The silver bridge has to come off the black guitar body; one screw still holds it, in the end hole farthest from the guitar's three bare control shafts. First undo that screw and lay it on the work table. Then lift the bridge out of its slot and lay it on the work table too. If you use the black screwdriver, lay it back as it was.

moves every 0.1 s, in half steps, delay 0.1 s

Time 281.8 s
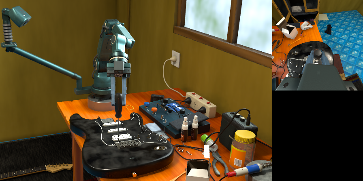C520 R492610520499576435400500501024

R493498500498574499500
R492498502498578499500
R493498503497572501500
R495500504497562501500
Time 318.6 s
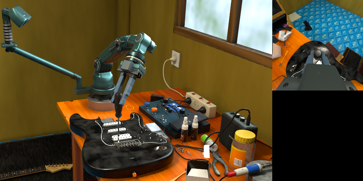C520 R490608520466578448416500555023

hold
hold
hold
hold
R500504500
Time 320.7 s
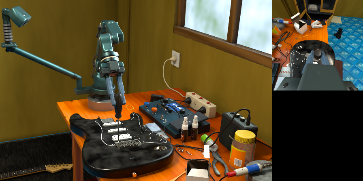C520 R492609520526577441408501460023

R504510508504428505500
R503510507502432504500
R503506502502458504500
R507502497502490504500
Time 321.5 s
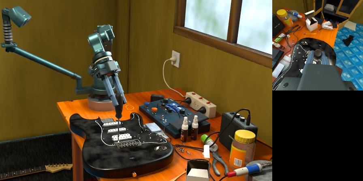C520 R493609520534579448416500445023

R495494497498566499500
R497496498498562499500
R496498499498560499500
R496498499498558499500
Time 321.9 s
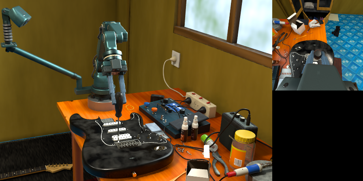C520 R492608520513579439402500479023

R496500499500562500500
R496498499500568500500
R493498500498574499500
R492498502498580499500
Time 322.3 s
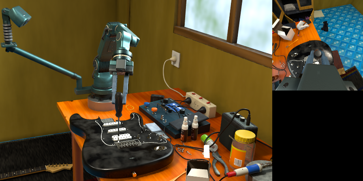C520 R492608520493579439400499510023

R492500502498572499500
R494500501498560499500
R496502502498546499500
hold
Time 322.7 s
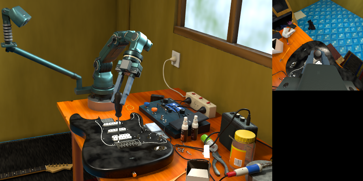C520 R491608520471578445412500547023

R499502502500514500500
hold
hold
hold
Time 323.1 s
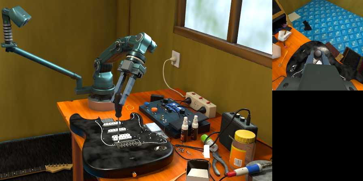C520 R490608520466578448416500555023

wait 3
R499500502
R499502502
R499510502
R500516500502498501500
R503514499500486500500
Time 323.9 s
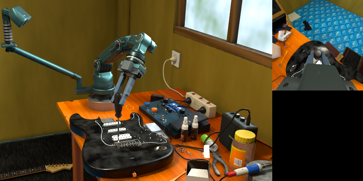C520 R490609520466578448416500555023

R505510503502470501500
R507510504502448501500
R507510504503430499500
R506510506503422499500
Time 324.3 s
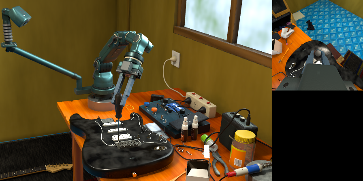C520 R491609520475578442408500539023

R506510506504420498500
R506510506504426501500
R504512505504430501500
R504512505506434502500
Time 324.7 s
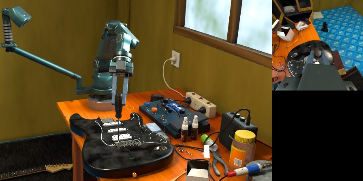C520 R492609520499577436400500501023

R501512506506436502500
R504512505506434502500
R503512507505428503500
R506512506504424505500
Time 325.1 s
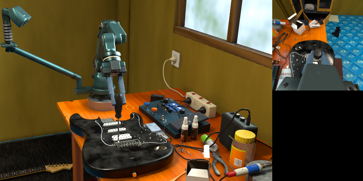C520 R492609520522577440406501466023

R504510505502422504500
R505508503
R507502497502480504500
R506498494502504504500
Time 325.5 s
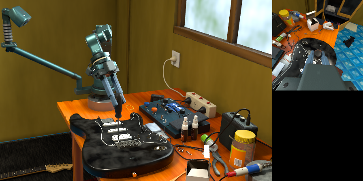C520 R493609521544578455428500431023

R505492496
R502490497500506500500
R500492500
hold
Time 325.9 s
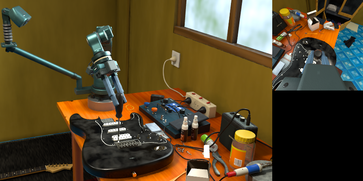C520 R494608520541579454425500433023

hold
hold
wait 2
R498498499500524500500
R495498497500548500500
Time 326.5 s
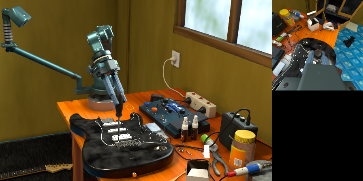C520 R494608520541579453425500434023

R495498497500566500500
R495500497500566500500
R497498498500562500500
R497498498498558499500
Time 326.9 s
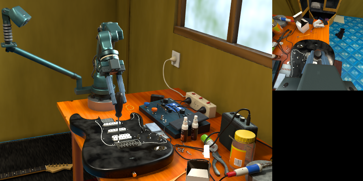C520 R493608520520579442406500467023

R496498499498558499500
R496500499498560499500
R493500500500564500500
R493500500500570500500
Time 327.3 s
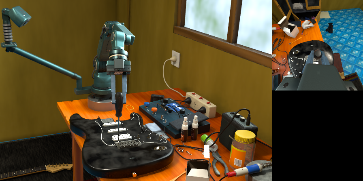C520 R492608520500579438400500500023

R493498500500574500500
R493498500498576499500
R494498501498566499500
R494500501498556499500
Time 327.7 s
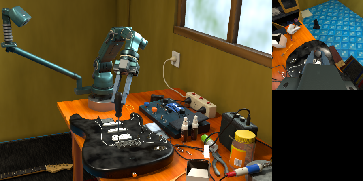C520 R491608520475579443408500540023

R496502502498538499500
R498502503500522500500
hold
hold
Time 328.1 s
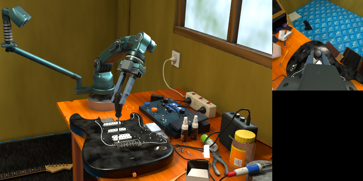C520 R490608520466579448416500555023

hold
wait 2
R500502500
R501504498
R501512498
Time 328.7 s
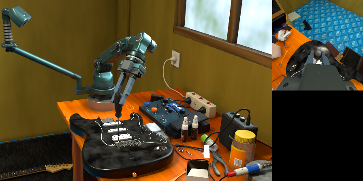C520 R490608520466579448416500555023

R500516500500498500500
R502514501500486500500
R503514502503472499500
R505514503503460499500
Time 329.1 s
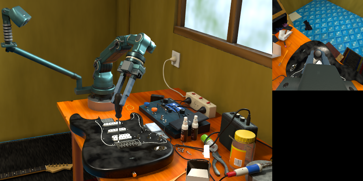C520 R491609520468578446414500552023

R507514504503452499500
R506514506503440499500
R506514506504432498500
R506516506506428499500
